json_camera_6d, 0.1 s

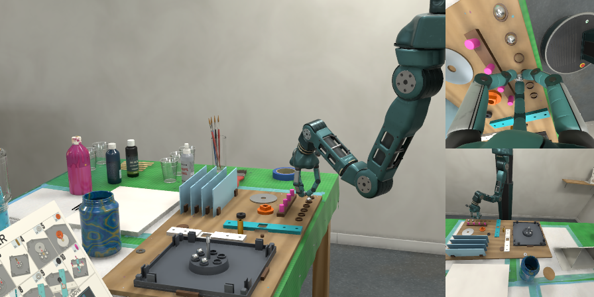R 281 149 2078, 3 97 26, 35 23 -91, 13, tips 0 -15 152, 13 7 152, -13 7 152. Base. Camera 753, -3 -97 -25
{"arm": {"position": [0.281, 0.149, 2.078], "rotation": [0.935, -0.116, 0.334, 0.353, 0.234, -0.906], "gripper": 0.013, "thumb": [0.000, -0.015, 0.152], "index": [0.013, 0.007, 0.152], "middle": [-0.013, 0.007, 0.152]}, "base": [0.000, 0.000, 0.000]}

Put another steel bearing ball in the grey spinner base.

{"arm": {"position": [0.257, 0.128, 2.033], "rotation": [0.908, -0.133, 0.397, 0.418, 0.221, -0.881], "gripper": 0.001, "thumb": [0.000, -0.006, 0.147], "index": [0.001, 0.000, 0.145], "middle": [0.000, 0.000, 0.145]}, "base": [0.000, 0.000, 0.000]}
